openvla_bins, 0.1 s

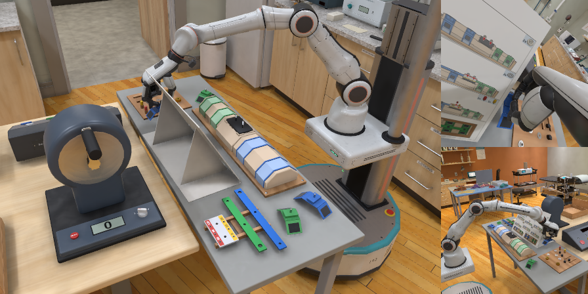R -241 -162 1487, -1 81 58, -96 15 -24, 0, tips 24 53 154, 26 75 156, 10 63 89, -14 60 80, -31 60 72. Base. Camera 825, 2 -81 -59

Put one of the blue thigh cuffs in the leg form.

135 116 123 128 128 128 0 128 128 128 128 128 128 128 128 128 128 128 128 128 128 128 128 128 128
